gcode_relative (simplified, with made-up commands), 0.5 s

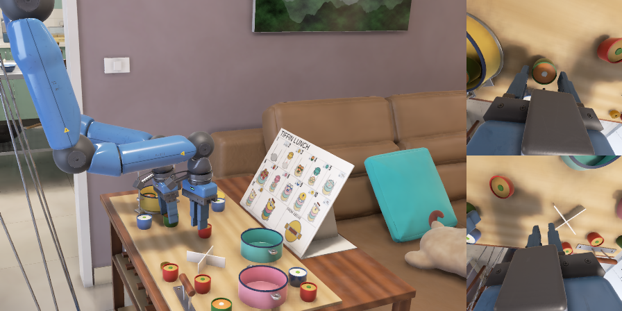R 477 -221 907, 0 0 -100, 32 -95 0, 18. L 456 -12 846, 12 1 -99, 7 -100 0, 61. Base. Camera 3 -1484 1539, 39 87 -31, 91 -40 3

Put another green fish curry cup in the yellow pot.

T2 G91 G1 X0.2 Y-0.1 Z-0.5 A0.0 B0.0 C0.0 S38.7
